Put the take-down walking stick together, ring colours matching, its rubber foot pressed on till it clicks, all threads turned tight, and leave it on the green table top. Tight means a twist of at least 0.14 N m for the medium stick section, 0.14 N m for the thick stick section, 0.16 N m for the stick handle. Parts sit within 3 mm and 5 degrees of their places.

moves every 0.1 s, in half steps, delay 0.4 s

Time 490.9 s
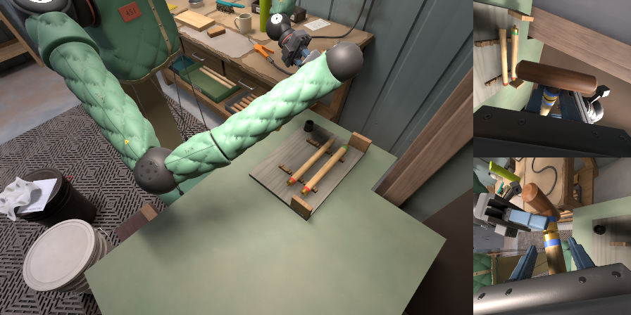C553 R540618417487567573570558459058e433617334 L547618423544530416529406482028e546539576

R450496415506504498500
R446496409506504498500
R446496407506504498500
R448494411506504496500
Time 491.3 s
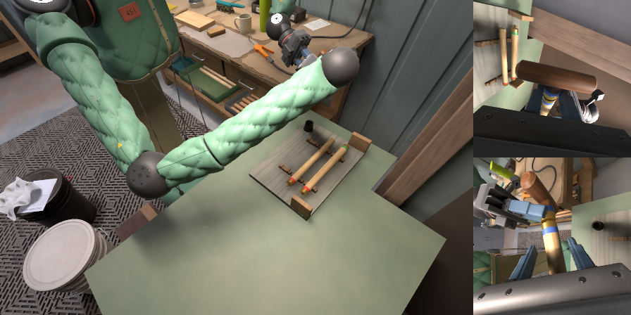C553 R537618411488566574570558459058e429617332 L547618423544530416529406482028e546539576

R450496417508506496500
R463496439512510494500
R473498457518514490500
R483498476522518488500
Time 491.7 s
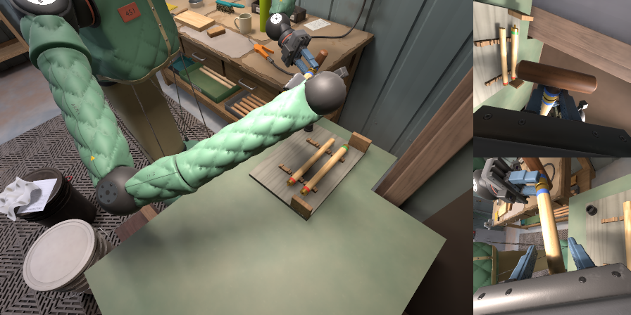C553 R526618392492563577570558459058e414618322 L547618423544530416529406482028e546539577

R490500486526522485500
R492498492526522485500
R492498492528522483500
R492496490528522483500
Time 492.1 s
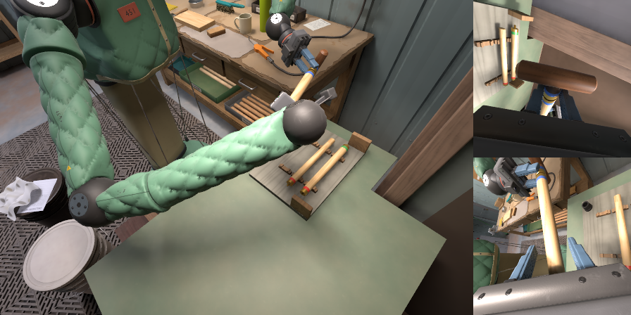C553 R519618380503555583570558459058e399621317 L547618423544530416529406482028e545539577

R492496490526522485500
R494496490526522485500
R494496488528522483500
R492496488528522483500
